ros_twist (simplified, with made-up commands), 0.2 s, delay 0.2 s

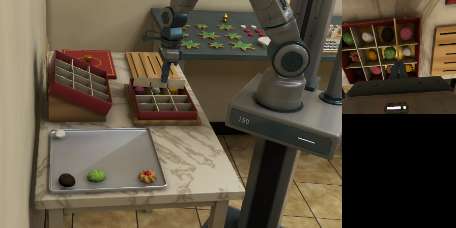R 86 -399 60, 3 -5 -100, -78 -63 0, 2. Base. Camera 1488 283 755, -80 -37 -47, -46 88 10

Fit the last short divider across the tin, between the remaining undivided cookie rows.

twist: {linear: {x: 0.001, y: -0.002, z: -0.073}, angular: {x: 0.04, y: 0.03, z: 0.00}}
gripper: {position: 0.000}
cmd_vel: {linear: {x: 0.000, y: 0.000}, angular: {z: 0.00}}
